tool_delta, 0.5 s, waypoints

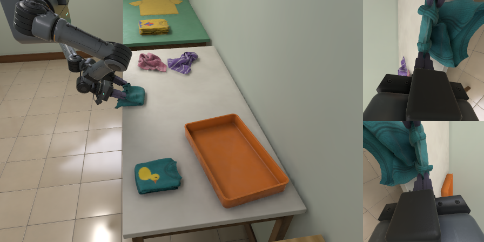R -307 867 1282, 84 49 25, 49 -87 5, 5. L -319 868 1401, 87 48 -8, -49 87 -5, 5. Base. Camera 933, 0 63 78, 100 0 0

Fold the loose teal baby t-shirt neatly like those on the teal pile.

R500482499492501499499 L500518500508501502498 B500500500
